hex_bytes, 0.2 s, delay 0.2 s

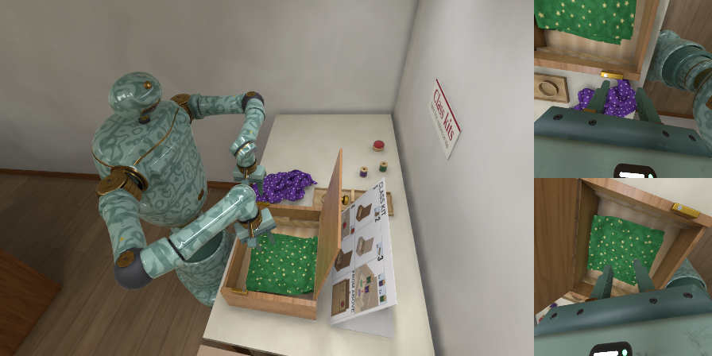R -108 732 444, 17 98 -5, -93 14 -35, 36. L -156 755 691, 0 100 0, -96 0 27, 46. Base. Camera 959, -10 70 70, 99 14 0

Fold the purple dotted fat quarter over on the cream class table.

800800800800800800ABB80080080080080080094A888ACE85A
